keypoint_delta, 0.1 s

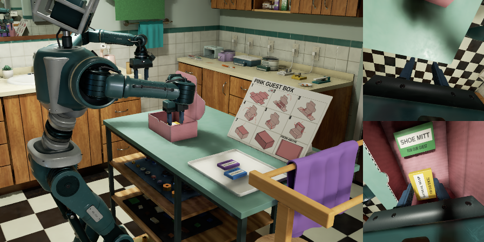R -24 587 1682, 0 100 0, 85 0 52, 49. L -206 445 1955, -1 100 -1, -84 -1 -55, 44. Base. Camera 641, 0 32 95, 100 0 0

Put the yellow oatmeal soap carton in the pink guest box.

R500531500511499506491499494 L500500500
